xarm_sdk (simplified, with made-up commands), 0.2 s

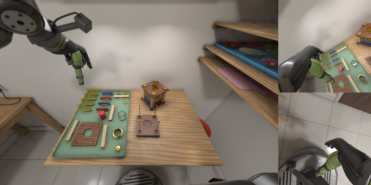R -63 -312 444, 37 52 -77, -37 -67 -64, 96, tips 15 -12 123, 21 106 124, 4 106 125, -13 107 122, -28 104 102. L 444 165 1233, 0 0 -100, -100 0 0, 71, tips 15 12 123, 15 -104 124, 6 -44 74, -10 -40 66, -22 -39 60. Base. Head -6 44. Camera 102 -12 1431, 72 -7 -69, -10 -99 0
right.set_servo_cartesian([-63.2, -312.4, 444.3, -140.1, -3.0, -31.7])
right.set_gripper_position(850)
right.move_thumb(15.0, -12.0, 123.1)
right.move_index(21.1, 105.7, 124.2)
right.move_middle(4.0, 106.4, 125.3)
right.move_ring(-12.5, 106.7, 121.6)
right.move_little(-28.1, 104.4, 102.2)
left.set_servo_cartesian([443.9, 165.5, 1232.9, 179.9, 0.0, -90.0])
left.set_gripper_position(630)
left.move_thumb(15.2, 12.3, 123.0)
left.move_index(15.3, -103.6, 124.4)
left.move_middle(6.0, -44.0, 74.2)
left.move_ring(-9.8, -39.7, 65.9)
left.move_little(-21.6, -38.7, 59.8)
base.move(0.0, 0.0, 0.0)
head.move(-5.9, 43.6)

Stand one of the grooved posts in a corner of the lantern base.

right.set_servo_cartesian([-63.3, -312.2, 444.4, -140.3, -3.2, -31.7])
right.move_index(21.1, 105.6, 124.3)
right.move_ring(-12.6, 106.7, 121.6)
left.set_servo_cartesian([443.8, 166.3, 1232.8, 179.9, -0.1, -90.0])
left.set_gripper_position(631)
left.move_thumb(15.0, 12.0, 123.1)
left.move_index(15.2, -105.7, 124.2)
left.move_middle(6.0, -44.0, 74.1)
left.move_ring(-9.8, -39.7, 65.8)
left.move_little(-21.4, -38.8, 59.8)
base.move(12.6, -33.3, 1.9)
